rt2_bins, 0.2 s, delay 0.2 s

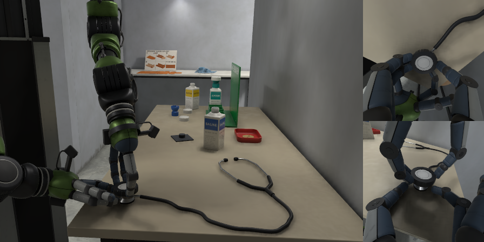R 382 -63 21, 75 61 -25, 66 -70 28, 86, tips 0 -40 144, 12 104 128, -12 22 141. L 395 -47 38, 0 0 -100, 85 -53 0, 45, tips 0 34 144, 12 -29 146, -12 -28 146. Base. Camera 812 -499 344, -50 83 -25, 86 52 1

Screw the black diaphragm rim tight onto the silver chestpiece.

0 124 125 129 128 128 128 75 128 128 128 128 128 128 128 127 130 128 128 128 128 128 128 195 128 128 128 128 128 128 128 128 128 128 128 128
